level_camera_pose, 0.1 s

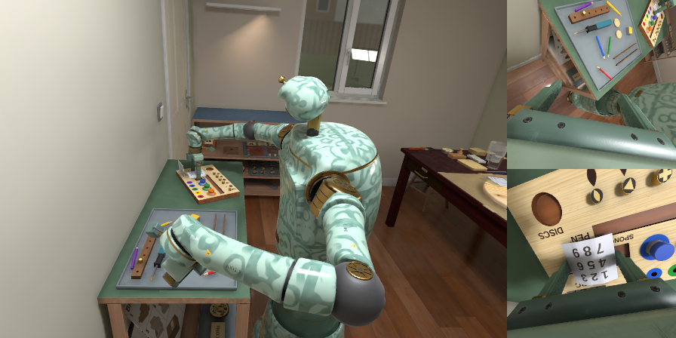R -260 698 1446, -1 100 2, 46 3 -89, 83. L -114 514 568, -8 80 60, 62 -43 66, 105. Base. Camera 735, 3 41 91, 100 -6 0
R435674611499600502546503411083 L472629392492580560562457566105 B500500500

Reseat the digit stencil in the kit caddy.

R435674612500600500546500411082
